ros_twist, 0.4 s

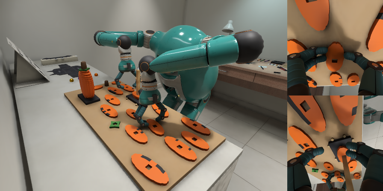R 412 -24 867, 7 23 -97, -96 28 0, 51, tips 0 -35 132, 12 32 132, -12 33 133. L 490 249 821, 4 17 -98, -98 20 0, 38, tips 0 29 130, 12 -24 131, -12 -27 131. Base. Camera 853 632 1206, -57 -69 -44, -77 63 1

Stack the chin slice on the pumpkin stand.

right_twist: {linear: {x: 0.085, y: -0.199, z: 0.000}, angular: {x: -0.07, y: 0.05, z: -1.43}}
right_gripper: {position: 0.051}
right_thumb: {thumb_x: 0.000, thumb_y: 0.000, thumb_z: 0.000}
right_index: {index_x: 0.000, index_y: 0.000, index_z: 0.000}
right_middle: {middle_x: 0.000, middle_y: 0.000, middle_z: 0.000}
left_twist: {linear: {x: -0.001, y: 0.001, z: 0.023}, angular: {x: 0.00, y: 0.00, z: 0.00}}
left_gripper: {position: 0.023}
left_thumb: {thumb_x: 0.000, thumb_y: -0.013, thumb_z: -0.003}
left_index: {index_x: 0.000, index_y: 0.009, index_z: -0.003}
left_middle: {middle_x: 0.000, middle_y: 0.008, middle_z: -0.003}
cmd_vel: {linear: {x: 0.000, y: 0.000}, angular: {z: 0.000}}
